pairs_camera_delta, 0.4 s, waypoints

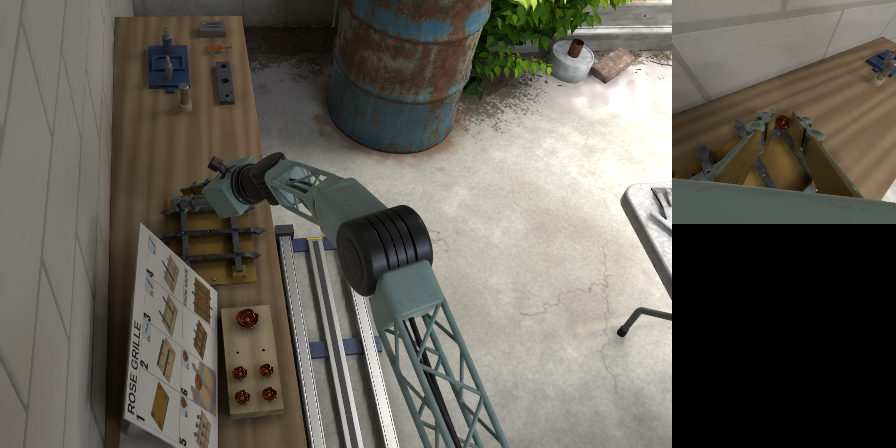R -366 -63 1774, -71 9 70, 50 -63 59, 29. Base. Camera 2185, 11 -63 -77

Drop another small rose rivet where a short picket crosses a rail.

position x=-2 y=+10 z=+12 rotation rx=-0.1 ry=+0.2 rz=+0.0 grip=-29
